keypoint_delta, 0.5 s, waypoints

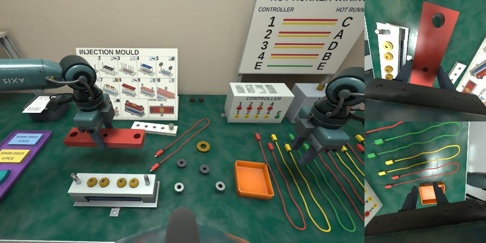R 323 385 286, 0 100 -1, -1 -1 -100, 38. L -231 387 349, -1 100 0, 4 0 100, 58. Base. Head 0 43. Camera 526, 0 68 73, 100 0 0

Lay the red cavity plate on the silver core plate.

R500500500500499500500499500 L538484455500501489503501509 B500500500
